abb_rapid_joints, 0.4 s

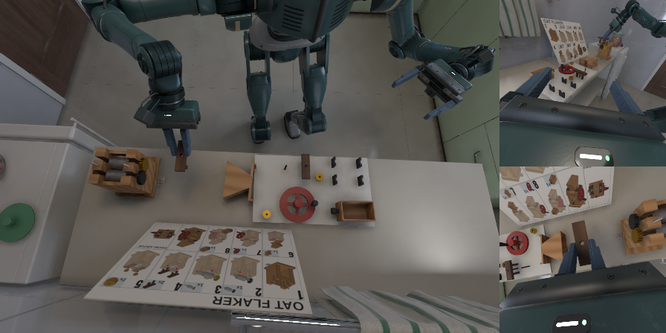R joints 121 86 -102 121 -102 81 46, 448 -401 208, 55 -10 -83, -19 -98 -1, 23. L joints 1 33 22 122 -67 76 -53, 389 218 190, 35 -93 -7, -93 -34 -10, 110. Torso joints 305. Base. Camera 673 -250 739, -29 2 -96, 14 99 -2
T_ROB_R: MoveAbsJ [121.0,85.6,-102.1,120.8,-102.3,80.8,46.1], vmax, fine, tool0;
T_ROB_R: g_MoveTo 22.6;
T_ROB_L: MoveAbsJ [1.4,33.2,22.3,121.8,-67.2,75.9,-53.5], vmax, fine, tool0;
T_ROB_L: g_MoveTo 110.0;
Set_torso [305.3];
Set_base [0.0,0.0,0.0];

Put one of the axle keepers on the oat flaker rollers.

T_ROB_R: MoveAbsJ [120.8,92.4,-97.3,108.9,-98.7,82.1,27.2], vmax, fine, tool0;
T_ROB_R: g_MoveTo 13.5;
Set_base [0.1,0.0,0.0];
